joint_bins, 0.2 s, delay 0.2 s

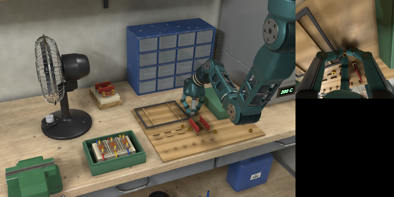R joints 42 15 88 28 -74 135, 438 -257 32, 0 0 -100, -100 -3 0, 10, tips 0 -13 152, 11 7 152, -12 7 152. Torso joints 824. Base. Camera -69 836 833, 48 -70 -53, -82 -57 2

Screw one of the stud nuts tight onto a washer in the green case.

128 129 129 128 127 129 0 128 128 128 128 128 128 128 128 128 128 128 128 128
